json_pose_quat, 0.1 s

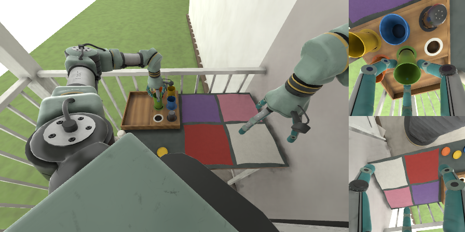R 452 -12 341, 0 0 -100, 0 100 0, 142, tips 0 -82 147, 71 41 147, -71 41 147. L 448 510 134, -2 -1 -100, -58 -82 2, 49, tips 0 34 146, 28 -16 146, -28 -15 146. Base. Head 41 53. Camera 79 50 702, 45 40 -80, 66 -75 0
{"right": {"position": [0.452, -0.012, 0.341], "rotation": [0.002, -0.002, -1.000, 0.000], "gripper": 0.142, "thumb": [0.000, -0.082, 0.147], "index": [0.071, 0.041, 0.147], "middle": [-0.071, 0.041, 0.147]}, "left": {"position": [0.448, 0.510, 0.134], "rotation": [0.008, 0.953, -0.302, -0.009], "gripper": 0.049, "thumb": [0.000, 0.034, 0.146], "index": [0.028, -0.016, 0.146], "middle": [-0.028, -0.015, 0.146]}, "base": [0.000, 0.000, 0.000], "head": [0.719, 0.921]}

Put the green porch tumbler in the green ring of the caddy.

{"right": {"position": [0.453, -0.012, 0.341], "rotation": [0.001, -0.002, -1.000, 0.000]}, "left": {"position": [0.448, 0.510, 0.128], "gripper": 0.034, "thumb": [0.000, 0.022, 0.142], "index": [0.012, -0.007, 0.140], "middle": [-0.013, -0.006, 0.140]}, "head": [0.717, 0.920]}
